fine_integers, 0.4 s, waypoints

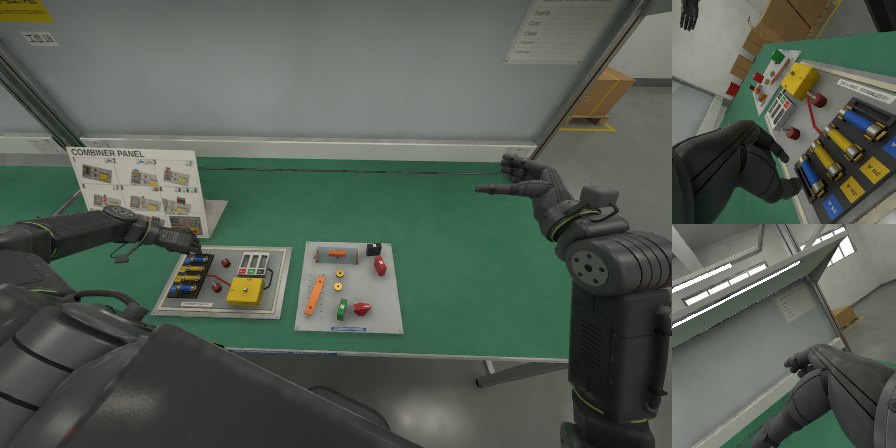R 539 -107 1282, 42 87 -26, 91 -41 9, 81, tips 13 -10 103, 18 89 104, 3 90 105, -11 90 102, -24 88 86. L 335 584 928, 23 9 -97, -34 94 0, 13, tips 13 -21 104, 12 -57 106, 5 -36 62, -8 -34 55, -18 -33 50. Base. Camera 124 30 1548, 59 23 -77, 37 -93 0
53855,-10734,128157,-17277,-12029,-14145,8060,1253,-1035,10329,1775,8898,10427,330,8962,10528,-1055,8990,10218,-2365,8785,8576,33474,58384,92756,-5042,28535,679,1300,1301,-2116,10445,1228,-5712,10555,533,-3640,6240,-833,-3360,5516,-1811,-3281,5021,0,0,0

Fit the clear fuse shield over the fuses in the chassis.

53857,-10706,128146,-17267,-12026,-14155,8060,1252,-1034,10329,1776,8898,10428,330,8961,10529,-1056,8989,10218,-2365,8784,8576,33539,58376,93456,-5041,28539,640,1167,1250,-2194,10475,1240,-5755,10555,533,-3636,6335,-832,-3375,5495,-1783,-3293,5021,-4,-3,-2
